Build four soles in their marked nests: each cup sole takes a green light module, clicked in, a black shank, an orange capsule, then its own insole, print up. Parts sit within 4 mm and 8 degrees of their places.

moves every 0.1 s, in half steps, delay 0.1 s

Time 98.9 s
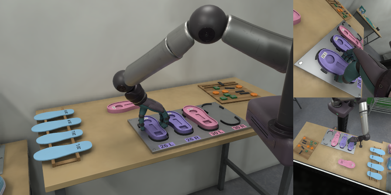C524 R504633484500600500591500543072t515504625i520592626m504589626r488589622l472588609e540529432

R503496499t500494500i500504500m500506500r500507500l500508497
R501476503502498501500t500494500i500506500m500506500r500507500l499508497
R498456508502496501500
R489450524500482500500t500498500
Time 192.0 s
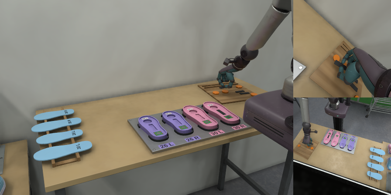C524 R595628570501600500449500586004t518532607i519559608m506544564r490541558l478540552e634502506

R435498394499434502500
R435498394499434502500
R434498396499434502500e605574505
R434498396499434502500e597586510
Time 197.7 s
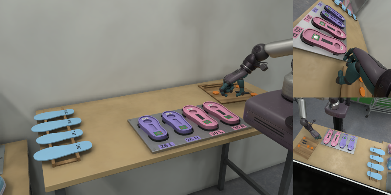C524 R598628543500600500400500493024t516520607i517574607m506544574r490541566l479539560e689548495

R609498589500522500500e519518478
R609498589500522500500e517522482
R610500590500522500500e511522488
R608506586501522498500e505522496
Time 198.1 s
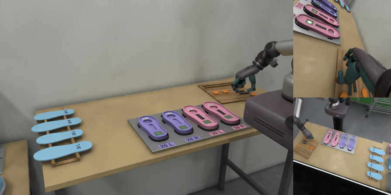C524 R616628558499600500400499505024t516520607i517574607m506544574r490541566l479539560e692551491

R604518584501522498500e500526504
R585528569501520498500e496530507
R557540545501516498500
R529544522
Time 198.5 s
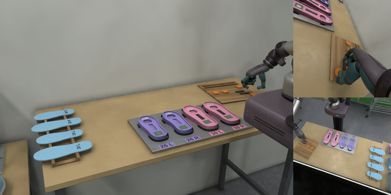C524 R632631571500600500401500517024t516520607i517574607m506544574r490541566l479539560e693555491

R510532507
R502518501
R499508497
hold
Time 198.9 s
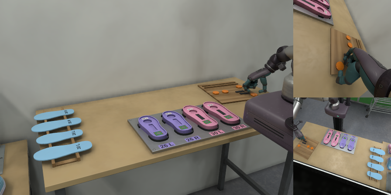C524 R635636573500600500402500520024t516520607i517574607m506544574r490541566l479539560e692559492

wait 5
R497498496
hold
hold
hold
R499502497
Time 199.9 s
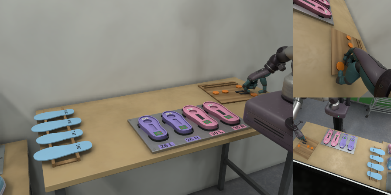C524 R635637573500600500402500520024t516520607i517574607m506544574r490541566l479539560e692559492

R499506497
R499510497
R499510497
R499510497
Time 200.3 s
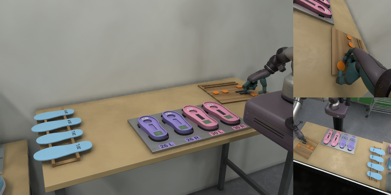C524 R635638573500600500402500520024t516520607i517574607m506544574r490541566l479539560e692559492

hold
hold
hold
Rt501505500i501495501
hold
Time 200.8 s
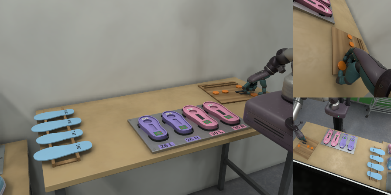C524 R635639573500600500402500520024t516520607i517574607m506544574r490541566l479539560e692560492

Ri501495500
Rt500502500i500494500
Rt500497499i500499499
Rt500500499i500497499m500500499r500500499l500500499
